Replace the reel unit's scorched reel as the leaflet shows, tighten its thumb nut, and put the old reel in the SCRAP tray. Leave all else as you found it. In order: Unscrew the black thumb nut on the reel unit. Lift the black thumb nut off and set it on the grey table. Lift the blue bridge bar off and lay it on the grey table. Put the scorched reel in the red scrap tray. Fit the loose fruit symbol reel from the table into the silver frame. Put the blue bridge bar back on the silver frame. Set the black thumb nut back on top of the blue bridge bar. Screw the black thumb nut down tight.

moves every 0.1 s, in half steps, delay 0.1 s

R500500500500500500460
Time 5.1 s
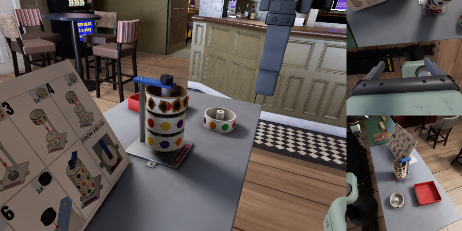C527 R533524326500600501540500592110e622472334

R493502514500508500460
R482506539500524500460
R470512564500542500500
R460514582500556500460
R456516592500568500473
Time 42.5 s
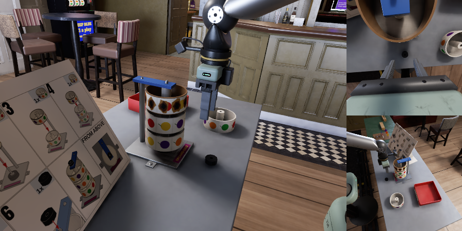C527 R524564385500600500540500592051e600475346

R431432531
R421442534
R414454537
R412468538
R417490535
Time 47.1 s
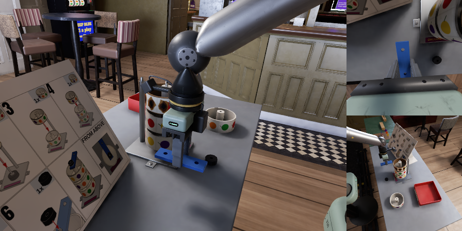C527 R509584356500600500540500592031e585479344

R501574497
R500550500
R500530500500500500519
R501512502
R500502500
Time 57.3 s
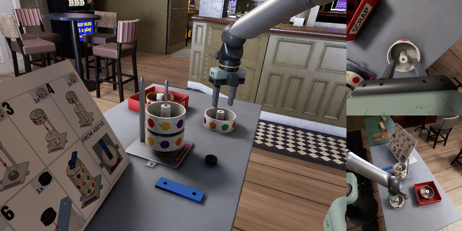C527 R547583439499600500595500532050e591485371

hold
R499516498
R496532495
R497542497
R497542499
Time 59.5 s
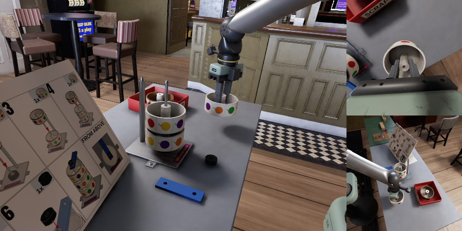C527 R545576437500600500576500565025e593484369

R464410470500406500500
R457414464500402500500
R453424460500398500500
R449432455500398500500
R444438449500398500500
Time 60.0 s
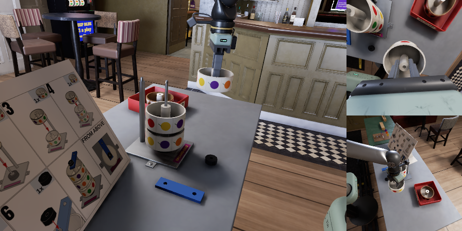C527 R534553427500600500493500600025e597480364

R438446447500398500500
R435452444501398502500
R432458441499398503500
R430464437500402500500
R425472437500406500500
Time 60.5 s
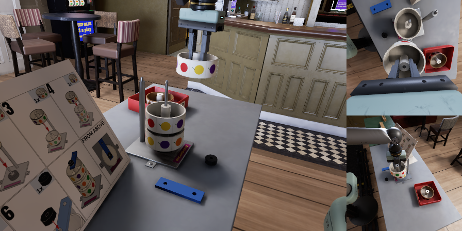C527 R517539412500600500414500551025e593481363

R426482435500414500500
R432494441500424500500
R450508457500444500500e475516513
R469516475499466503500
R488512488499484503500
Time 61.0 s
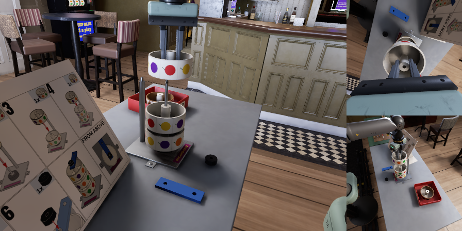C527 R500537397500600500401501484025e584485365

hold
R500500500
hold
R500502500
R500512500
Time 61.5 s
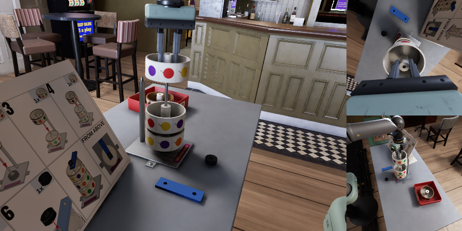C527 R498538396500600500402500480025e584486366

R500524500
R501530502
R500530500
R500532500
R500538500
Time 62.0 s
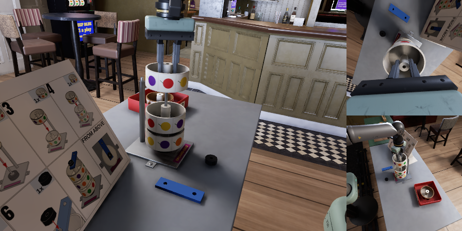C527 R498545396500600500402500480025e584486366

R500550500
R500558500
R500548500
R500530500
R500514500
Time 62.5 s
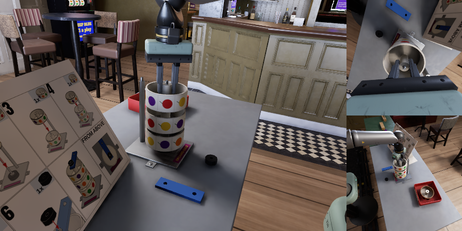C527 R499558396500600500402500480025e583486367

hold
hold
R500500500500500500526
hold
hold
hold
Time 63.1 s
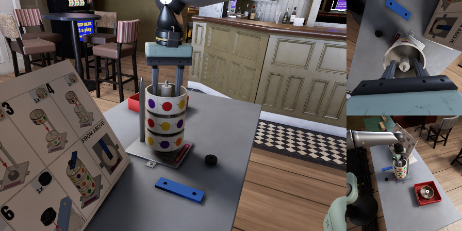C527 R499559396500600500402500480051e583486368

R500486500
R500460500
R501442497500502500500
R502440495500506500500
R505454478499520498500
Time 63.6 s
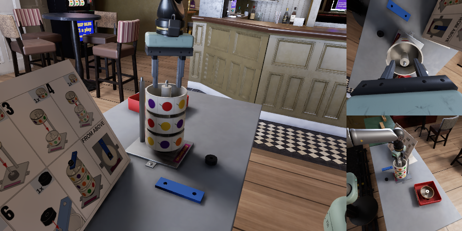C527 R499551396500600500402500481051e584486366

R512474449499540498500
R518498424500560500500
R522522409500578500500
R524544408499590498500
R522560413499596498500
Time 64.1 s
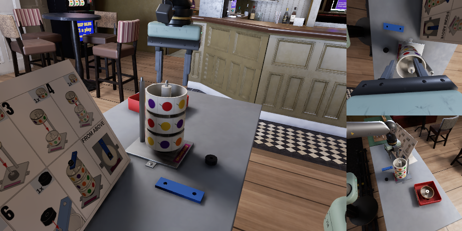C527 R502547381499600500403499526051e589480356

R520572423500600500500
R516582433500602500500
R515590445499602498500
R511598456499600498500
R507602466500594500500
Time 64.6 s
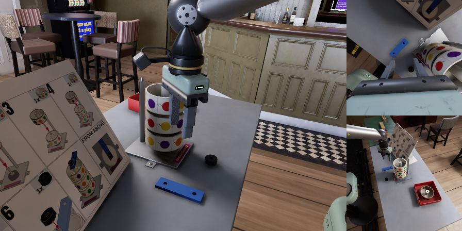C527 R507568361500600500464500593051e591478347

R505604478500588500500
R505592487500572500500
R502570495500550500500
R501542497500528500500
R500516500498512501500
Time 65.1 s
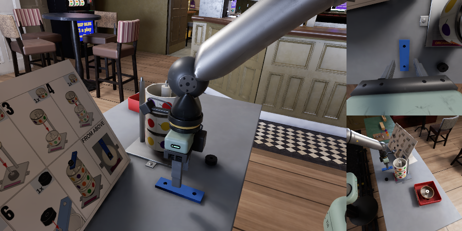C527 R509592355500600500532499595051e581481347

R500502500
hold
hold
R501516502
R501530502
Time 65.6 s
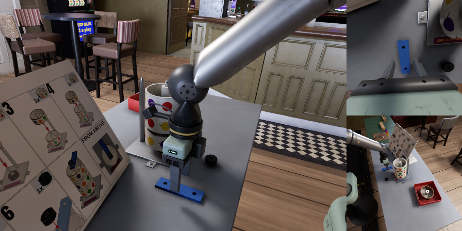C527 R509596355500600500541500591051e580482347

R501532502
R501524502
R500512500
hold
hold
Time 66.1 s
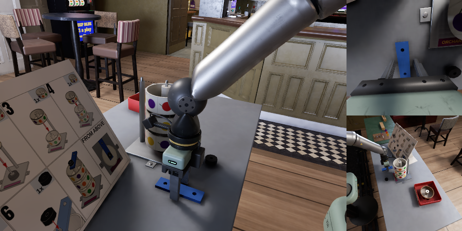C527 R509602355500600500540500591051e577484348

R500500500502500499460
R500500500502500499460
R500500500500500500467
hold
hold
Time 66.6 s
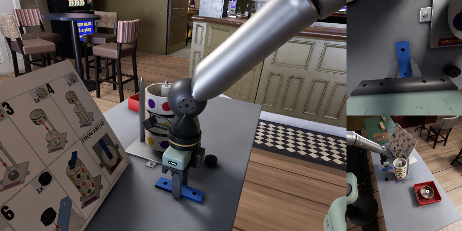C527 R509602355500600500540500591031e577484348

hold
R500474500
R498444501
R499420503
R496406506
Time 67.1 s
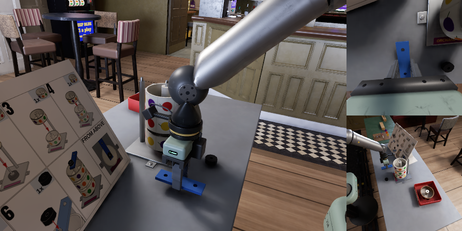C527 R509594355500600500540500591031e580482347

R494398511
R493398519
R490402526
R486404533
R480410544
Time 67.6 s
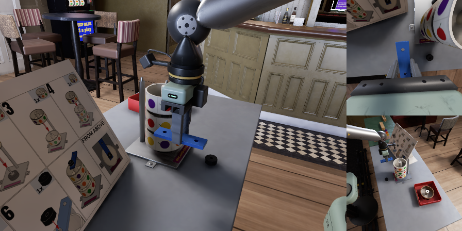C527 R507566360500600500540500591031e590477344

R477416552
R472428563
R468438574500498500500
R465454584
R463468589
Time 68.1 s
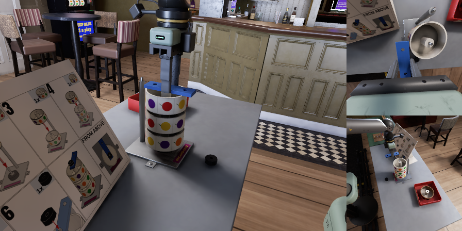C527 R500546377500600500540500592031e586480349

R462486590
R463500587
R471512568
R482518543
R491512519
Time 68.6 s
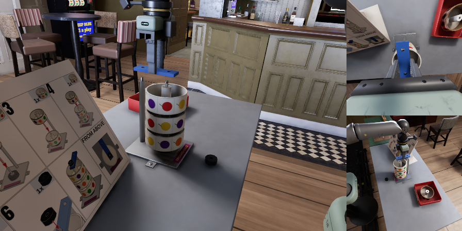C527 R491544399501600500540500592031e573489361

hold
hold
R499500498
hold
hold
R500510500
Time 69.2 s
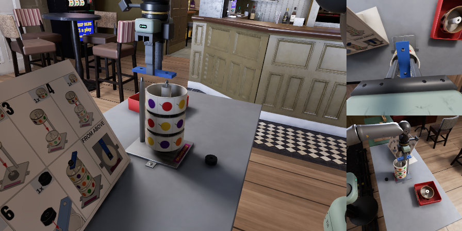C527 R490545400500600500540500592031e572491362

R500520500
R502524499
R500522500
R500520500
R500516500
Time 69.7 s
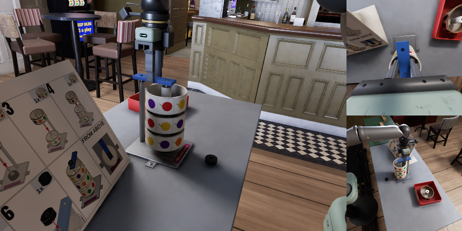C527 R490551400500600500540500592031e572490362

R500510500
hold
R500502500
hold
R500502500500500500519
hold
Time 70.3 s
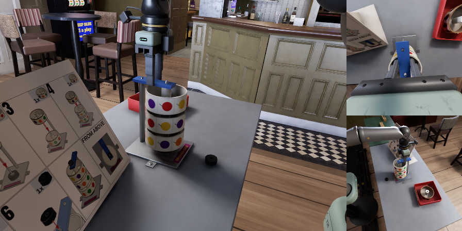C527 R490552400500600500540500592031e572490362

hold
hold
R500496500
R500478500
R504462498
R516462493
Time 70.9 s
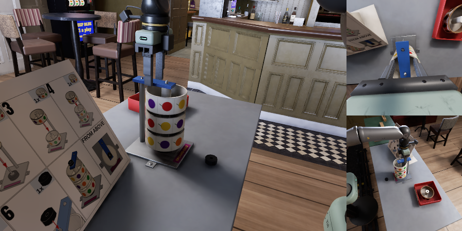C527 R490550400500600500540500592050e572490362

R535470484
R560488473
R581504465
R586522463
R585538464
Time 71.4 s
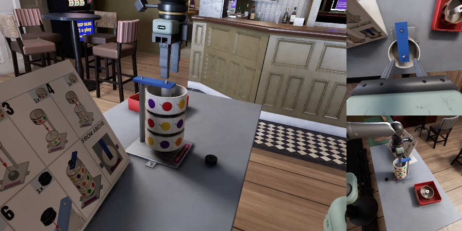C527 R503545395500600500540500592050e584482356

R577554467
R570564470
R560574473
R553580476
R542588481
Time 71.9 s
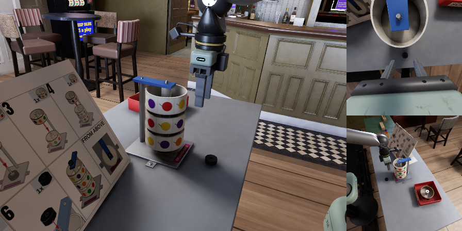C527 R523561386500600500540500592050e600475346

R532592488500502500500
R523596492
R515592493
R507572497
R504548498
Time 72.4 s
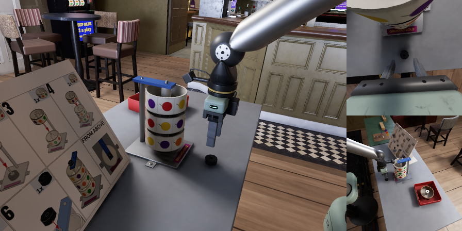C527 R531586382500600500540500591050e597476348

R502524499
R500508500
hold
hold
R498520501
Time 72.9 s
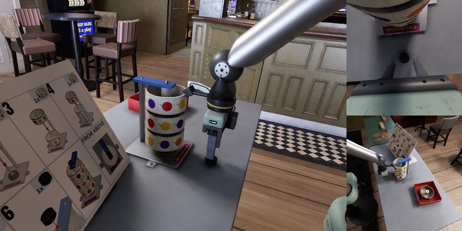C527 R532593382500600500540500591050e594477350

R498540501e479512522
R498542501
R501530502
R500516500
R500506500
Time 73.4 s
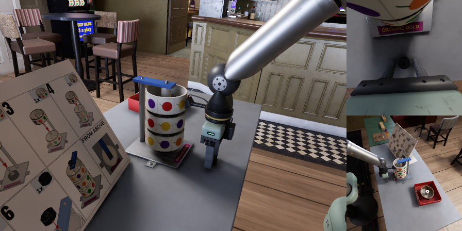C527 R531601382500600500540500592050e590479354

hold
R500500500500500500460
R500500500500500500460
R500500500500500500460
hold
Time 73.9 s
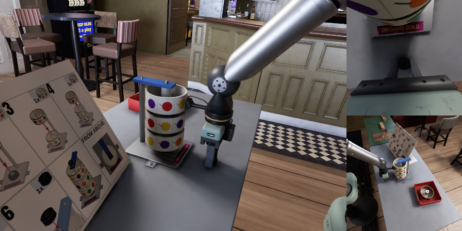C527 R531602382500600500540500592031e590480354

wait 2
R500470500500492500500
R500440500500482500500
R498414501500460500500
R493400503500434500500
R489392505500418500500
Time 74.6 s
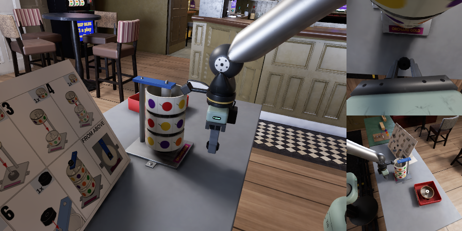C527 R531587382500600500518500598031e596477351

R485392507500410500500
R477394508500404500500
R470398511500400500500
R460402518500398500500
R451408522500400500500
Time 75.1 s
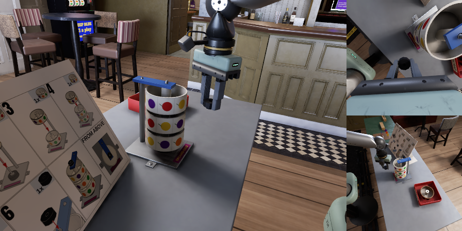C527 R525558385500600500434500576031e603474346

R435422527500402500500
R423438533500406500500
R415466536500414500500
R415492536501426502500
R435516527501446502500
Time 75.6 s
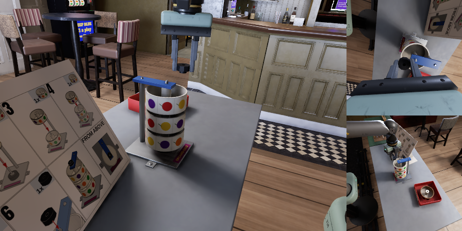C527 R506541393501600500400501498031e591480357

R463530515501464502500
R485522507501482502500
R495508502
hold
R500500500
R500502500
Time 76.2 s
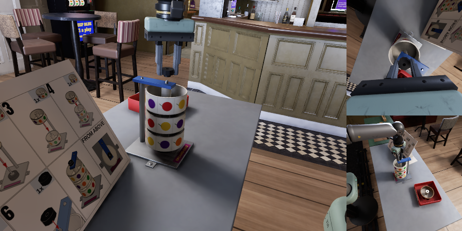C527 R498545396500600500403500475031e583485364

R500510500
R500518500
R501518502
R500514500500508500500
R500508500500546500500
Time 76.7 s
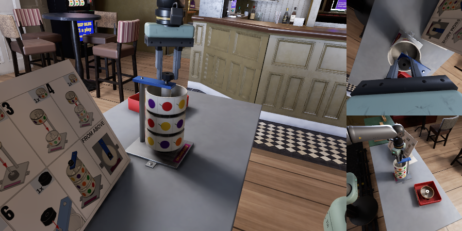C527 R499548396500600500403500476031e583485364

R500504500499586498500
R500504500499606498500
R500504500500610500500
R499504498500610500500
R499504498499610498500
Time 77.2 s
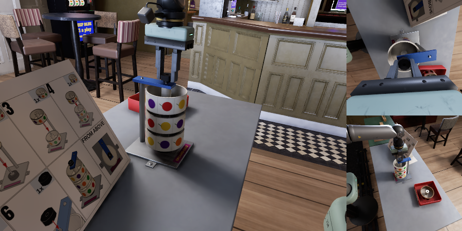C527 R499548396500600500418499557031e582485361

R500504500497610499500
R500504500497610499500
R500504500497610499500
R500504500497610499500
R500504500497610499500
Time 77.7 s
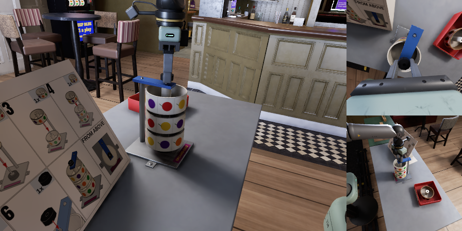C527 R499549396500600501507499600031e580484357

R500504500497610499500
R500504500498610501500
R500504500498610501500
R500504500498610501500
R500504500498610501500
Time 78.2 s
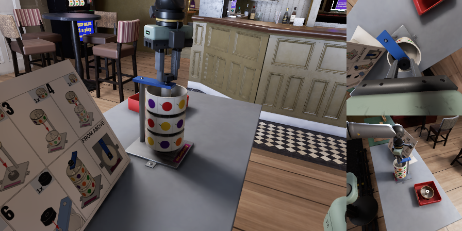C527 R499549396500600501589500545031e578484353

R500504500498610501500
R500504500498612501500
R500504500498610501500
R500504500498610501500
R500504500498612501500
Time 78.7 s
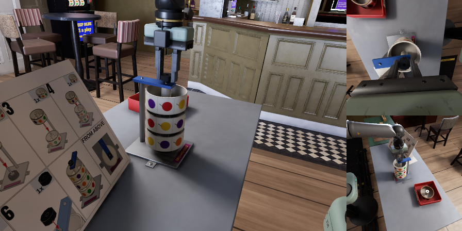C527 R499549396500600500584500446031e576485350

R500504500500610500500
R500504500500610500500
R500504500498604501500
R500504500498564501500
R500504500500522500500
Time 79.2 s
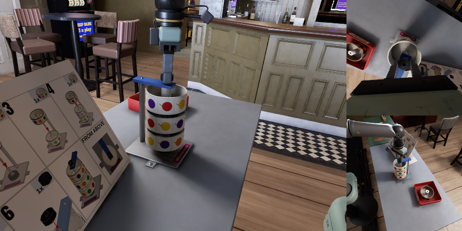C527 R499549396500600500503500400031e573486346

hold
hold
R500500500
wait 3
R500500500500500500511
hold
hold
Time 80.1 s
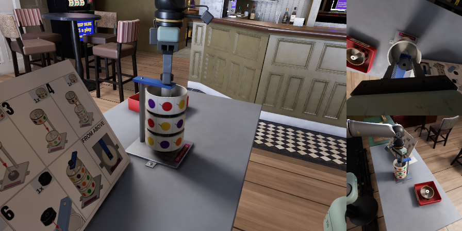C527 R499549396500600501499501400042e573486345

hold
R500500500500498500500
R500502500500462500500
R500502500500414500500
R500502500498388501500
R500500500500384500500
R500500500500384500500
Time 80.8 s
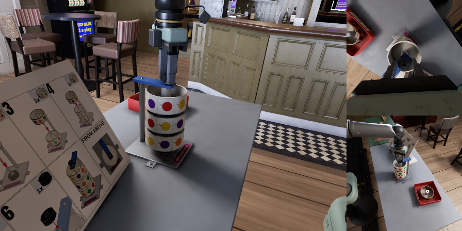C527 R498549396500600500551500414042e574485348

R502500499500382500500
R500500500500382500500
R500498500500384500500
R500500500500384500500
R500500500500382500500
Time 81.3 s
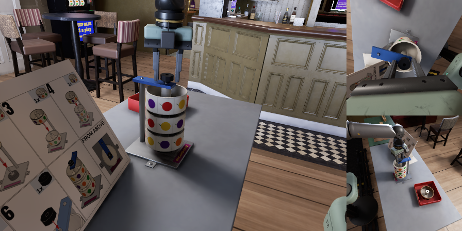C527 R498549396500600500600500508042e577485352

R500500500500382500500
R500500500500384500500
R500500500500384500500
R500500500500384500500
R500500500498384501500
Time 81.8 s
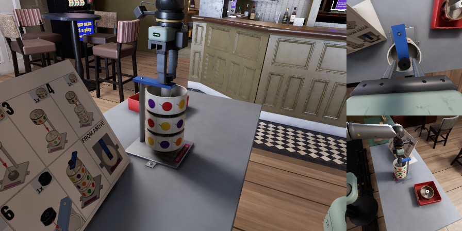C527 R499549396500600500537500593042e579484355

R500500500500382500500
R500500500501382502500
R500500500501384502500
R500498500500384500500
R500500500500382500500
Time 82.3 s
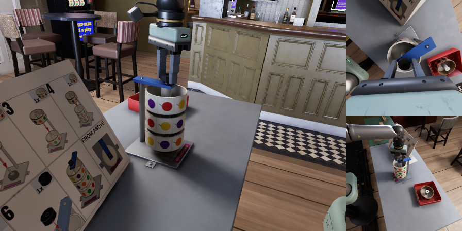C527 R499549396500600500433500574042e581485359

R500500500500382500500
R500500500501384502500
R500500500501384502500
R503498501500386500500
R500500500500410500500
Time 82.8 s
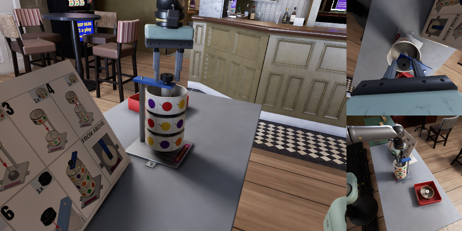C527 R498549396500600500404500472042e583485364

R498500501500444500460
R500500500500472500460
R500500500500492500467
hold
R500500500500504500500
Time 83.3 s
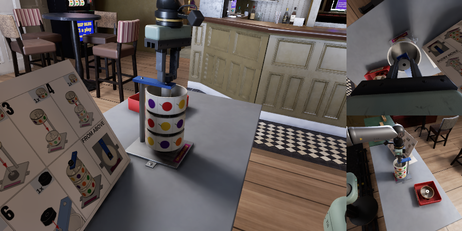C527 R499549396500600500428500430031e583486366

R500500500500538500500
R500500500500582500500
R500500500500606500500
R500502500500610500500
R500502500500610500500
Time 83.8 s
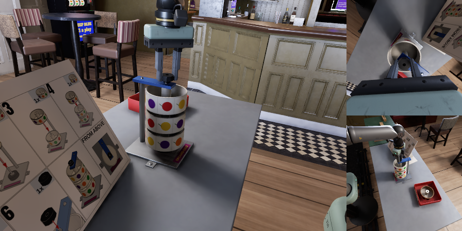C527 R498549396500600500403500475031e583485364

R500502500499610498500
R500502500499610498500
R500502500500612500500
R500502500499612498500
R500502500499610498500
